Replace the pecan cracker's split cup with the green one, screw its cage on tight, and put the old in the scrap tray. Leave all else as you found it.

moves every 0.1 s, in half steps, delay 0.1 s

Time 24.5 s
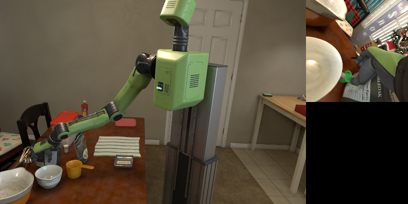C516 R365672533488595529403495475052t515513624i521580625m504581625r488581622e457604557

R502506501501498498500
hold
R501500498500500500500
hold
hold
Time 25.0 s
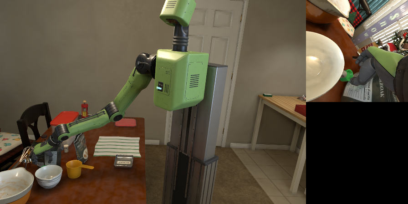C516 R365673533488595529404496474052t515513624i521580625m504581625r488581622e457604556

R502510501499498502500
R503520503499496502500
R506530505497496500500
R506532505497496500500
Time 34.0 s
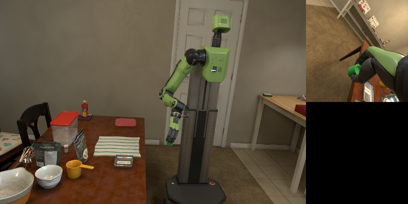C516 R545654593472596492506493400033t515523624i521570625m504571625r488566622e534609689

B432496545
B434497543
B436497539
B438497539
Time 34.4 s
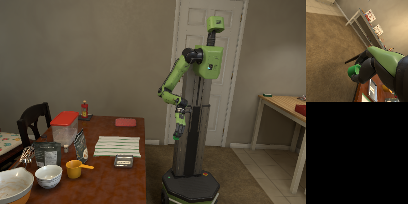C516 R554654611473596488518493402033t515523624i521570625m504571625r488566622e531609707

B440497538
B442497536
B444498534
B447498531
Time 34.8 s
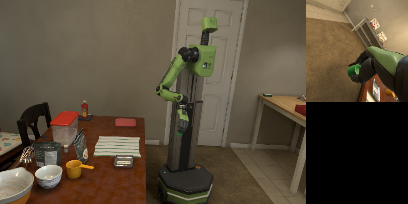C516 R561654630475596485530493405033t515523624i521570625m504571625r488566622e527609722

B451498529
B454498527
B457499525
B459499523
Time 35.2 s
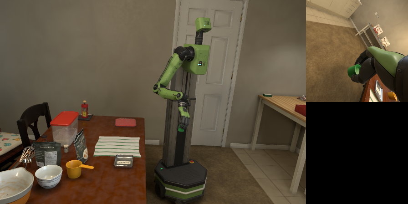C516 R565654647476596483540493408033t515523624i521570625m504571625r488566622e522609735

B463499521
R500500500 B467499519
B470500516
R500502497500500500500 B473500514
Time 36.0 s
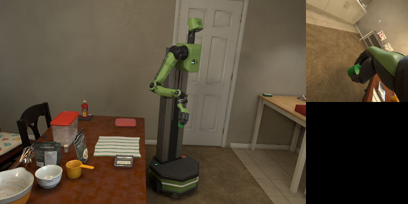C516 R566655665478596480548493413033t515523624i521570625m504571625r488566622e514609748

B493500506
B496500504
B497500504
B494500508
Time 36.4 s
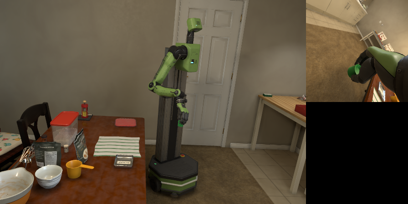C516 R566655666478596480549493413033t515523624i521570625m504571625r488566622e513609750

B487500515
B480500520
R499496504 B474499524
B469499529
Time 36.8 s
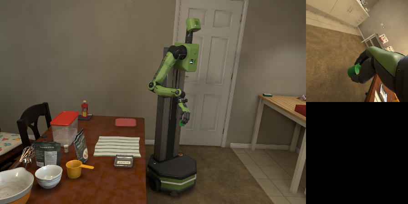C516 R571654674480596479556493417033t515523624i521570625m504571625r488566622e512609752

B463499534
R500500500 B457499540
B452498547
R500498503 B448498553
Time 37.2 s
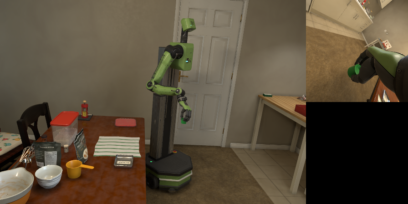C516 R575655687482596477564493424033t515523624i521570625m504571625r488566622e507609759

B443497556
B439497560
B436496563
B434496566
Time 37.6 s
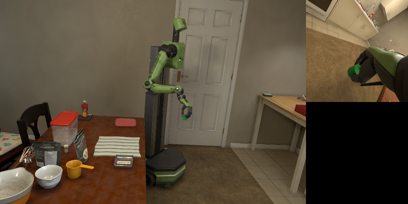C516 R579655709487596474577493437033t515523624i521570625m504571625r488566622e499609767

B432496567
B430495569
R500500500 B429495571
B429495570
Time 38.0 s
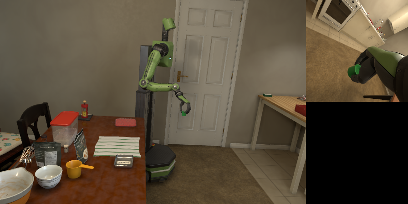C516 R578654738494596471590493458033t515523624i521570625m504571625r488566622e488609775

B430495569
B430495569
B431495567
B433495565
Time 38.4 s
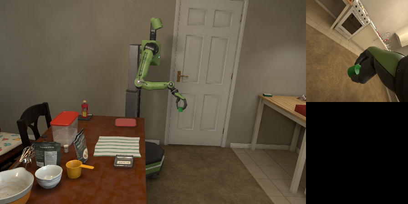C516 R571654764500596471597493478033t515523624i521570625m504571625r488566622e475609780

B436496562
B438496559
B442496557
B446497552
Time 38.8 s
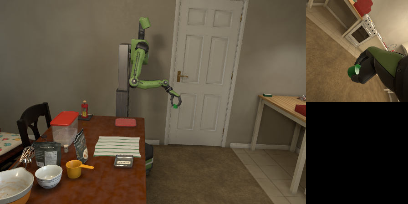C516 R561654784506596471600493497033t515523624i521570625m504571625r488566622e463609782

B451497546
B456498542
R500502500 B461498536
B467498530
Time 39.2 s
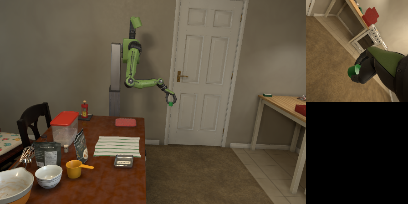C516 R552654796509596472599493509033t515523624i521570625m504571625r488566622e454609782

R501500498 B472499524
B478499516
B485499511
B492499506
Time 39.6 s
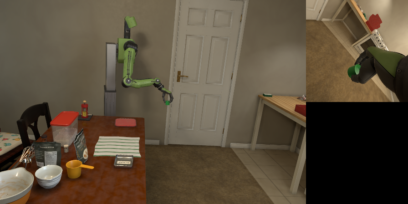C516 R546654801511596473599493515033t515523624i521570625m504571625r488566622e450609781

R502502501
hold
hold
hold
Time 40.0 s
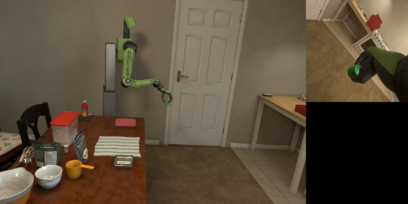C516 R546655801511596473599493515033t515523624i521570625m504571625r488566622e449609781

hold
hold
hold
hold
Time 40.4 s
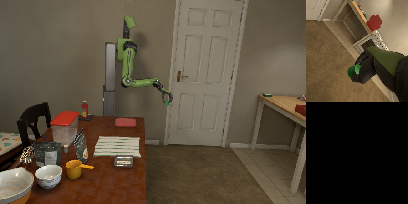C516 R546655801511596473599493516033t515523624i521570625m504571625r488566622e449609781

hold
hold
B500500499
B500500495
B500500487
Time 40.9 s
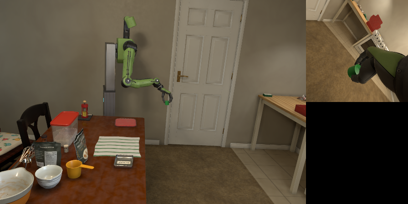C516 R546655801511596473599493515033t515523624i521570625m504571625r488566622e449609781

B500500479
R498500499 B499500471
B499500464
B499500457
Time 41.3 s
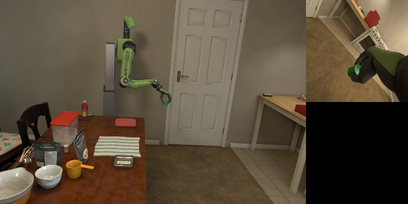C516 R540655791509596472600493507033t515523624i521570625m504571625r488566622e442609779

R498498499 B499500451
B498500445
B498500439
B498500434
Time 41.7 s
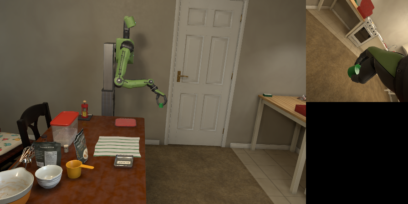C516 R525655770503596471599493488033t515523624i521570625m504571625r488566622e428609777

R498500499 B498500430
B498500426
B498500423
B498500421
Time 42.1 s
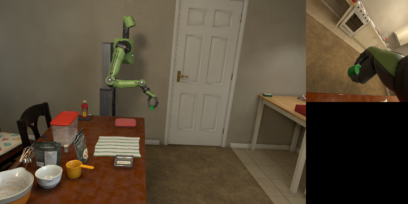C516 R501655749496596471594493466033t515523624i521570625m504571625r488566622e409609778

B498500419
B498500417
B497500418
B497500418
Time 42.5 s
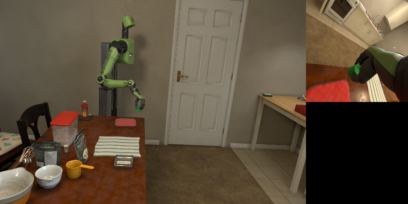C516 R471655733489596473582493443033t515523624i521570625m504571625r488566622e388609784

B498500419
B498500421
B497500425
B498500428
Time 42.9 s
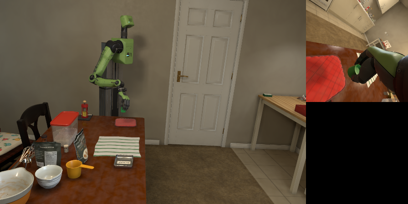C516 R443655726484596476568493427033t515523624i521570625m504571625r488566622e371609795

B498500432
B498499437
B498499443
B498499449
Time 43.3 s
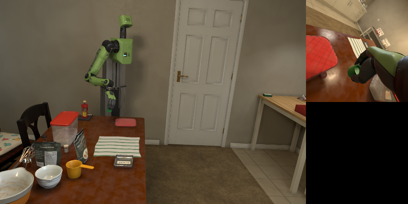C516 R413655725479596480551493414033t515523624i521570625m504571625r488566622e359609806

B498499456
R503498500t500515496i499490497 B499499462
B499499469
B499499477
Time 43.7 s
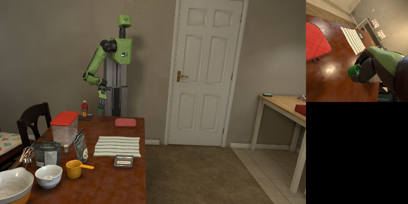C516 R400655727477596482542493410033t514522624i521570625m504571625r488566622e353609814

B499499485
R503500500 B500499493
hold
hold
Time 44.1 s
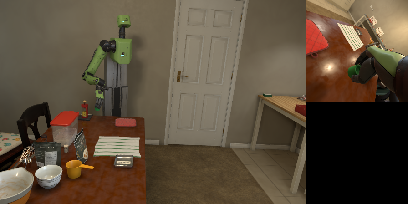C516 R396655728477596483540493408033t514522624i521570625m504571625r488566622e352609816

hold
hold
R499502502 B500500500
R502518504503500500500
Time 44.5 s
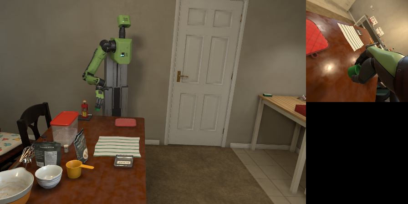C516 R396655728476596483540493409033t514522624i521570625m504571625r488566622e352609816

R505536507506500499500
R508552512504496498500
R506562518501490498500
R505564519500488500500
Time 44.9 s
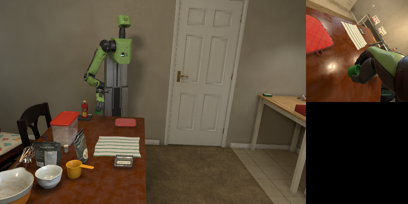C516 R397666730478596485543495410033t514522624i521570625m504571625r488566622e356611820

R506560515500488500500
R504554511498492499500
R502548507500494500500
R502542504500496500500
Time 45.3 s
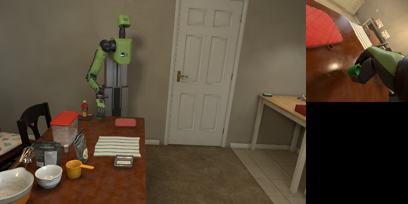C516 R398679733479596483549495413033t514522624i521570625m504571625r488566622e360613823

R502534501
R502526501500498500500t502516497i500491498
R500520500
R500510500
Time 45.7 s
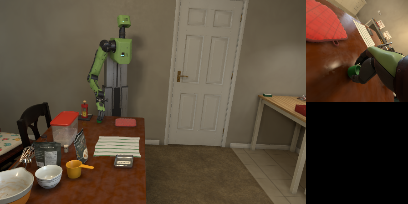C516 R398684733479596482550495414033t515522624i521570625m504571625r488566622e362614822

hold
R500500500t501513497i499492498m501495498
Rt501511498i499494499m501496499
Rt501508498i499495499m500497499
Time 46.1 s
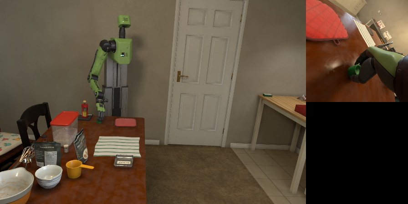C516 R398685733479596482550495414034t515522624i521570625m504571625r488566622e362614822

Rt500503500i500498500m500499500
Rt500499500i501500500m500501500r500501500
Rt500498500i501502500m500502500r500503500
R500498500501502498500t500498500i500503500m500504500r500504500
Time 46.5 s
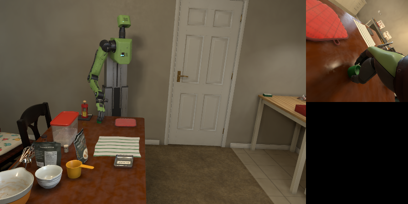C516 R398685733479596483550495414038t515520624i522572625m504573625r488567622e362614822

R500490500499506494500t500497500i500504500m500504500r500505500
R500478500500510490500t500489500i500512500m500511500r500517500
R498464499501518486500t500482500i500519500m500518500r500518501
R496450499502526478500t500481500i500520500m500519500r500523500
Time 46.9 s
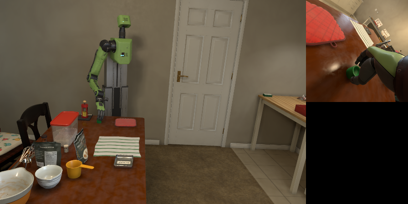C516 R398680733485598484542492410060t515510625i521584626m504585626r488582622e360613823

R493434499500530472500r500515499
R487422500497532469500
R476414504495528468500
R465414508494520472500
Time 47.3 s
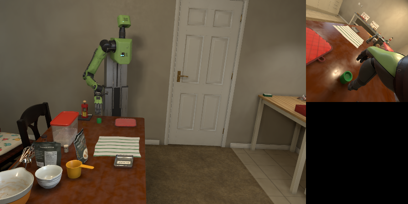C516 R395661733506598483516483403085t515497624i521597625m504597626r487597621e346606823

R450420514498512480500
R442430514502504488500
R439444515507496498500
R442458514511492506500
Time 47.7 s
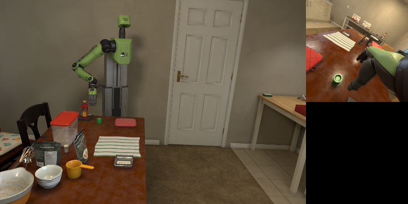C516 R382647737512598486514484402085t515497624i521597625m504597625r487597621e321581814

R450470514514492514500
R460480511515492517500
R470486509513492519500
R475490505510494519500
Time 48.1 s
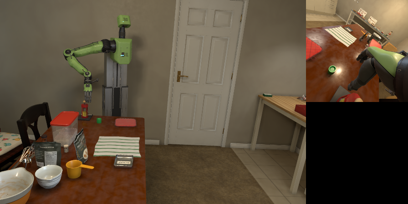C516 R374643739500600496521496402085t515497624i521597625m504597625r487597621e315552793

R482494503507496516500
R489498504506496512500
R493498502
R497500500502498504500
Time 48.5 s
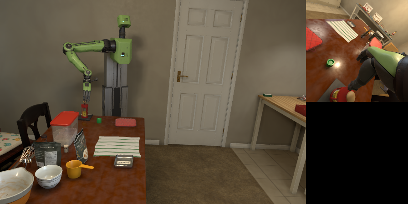C516 R371642739493600499523500403085t515497624i521597625m504597625r487597621e318543783

hold
R500500500
hold
hold
R500498500
